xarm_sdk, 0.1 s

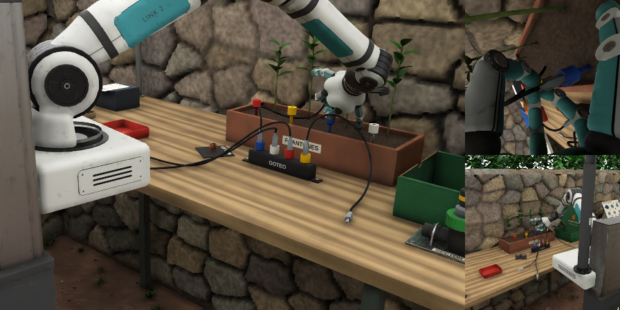R 778 -21 159, 42 73 -54, -87 16 -46, 6, tips 0 -17 130, 92 -30 144, -3 2 132, -7 -10 129, -90 -29 145. Base. Camera -331 -832 476, 65 69 -33, 73 -68 4
arm.set_servo_cartesian([778.4, -21.3, 158.7, -139.6, 44.9, -69.3])
arm.set_gripper_position(31)
arm.move_thumb(0.0, -16.8, 130.2)
arm.move_index(92.0, -30.0, 144.1)
arm.move_middle(-3.2, 2.0, 132.1)
arm.move_ring(-7.1, -9.5, 128.5)
arm.move_little(-89.5, -29.1, 145.2)
base.move(0.0, 0.0, 0.0)

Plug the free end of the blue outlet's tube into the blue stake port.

arm.set_servo_cartesian([779.9, -28.8, 164.5, -139.6, 44.9, -69.4])
arm.set_gripper_position(40)
arm.move_thumb(0.0, -16.8, 128.3)
arm.move_index(86.0, -28.0, 147.1)
arm.move_middle(-5.2, -7.0, 127.1)
arm.move_ring(4.9, -6.5, 127.5)
arm.move_little(-84.5, -27.1, 147.2)
